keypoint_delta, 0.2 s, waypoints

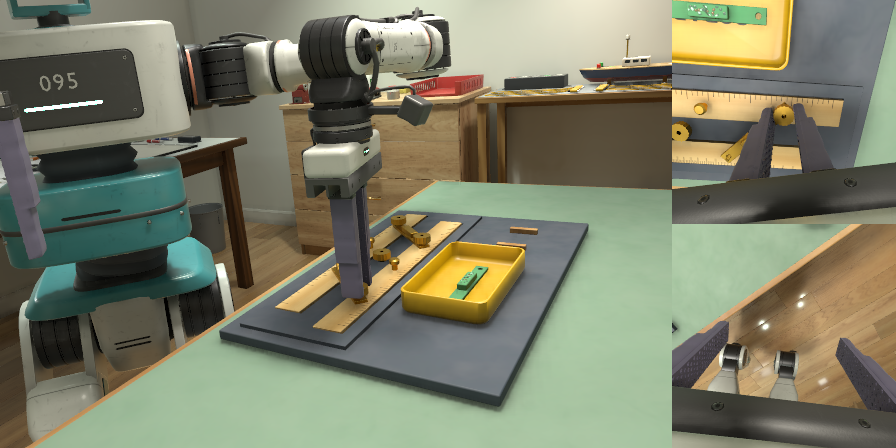R -346 137 446, 0 100 0, -96 0 -29, 128. L -1 260 604, 0 100 0, -32 0 -95, 23. Base. Camera 307, -3 30 95, 100 10 0

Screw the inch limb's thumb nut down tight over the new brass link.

R501500500 L500500500494500535505500464 B500500500
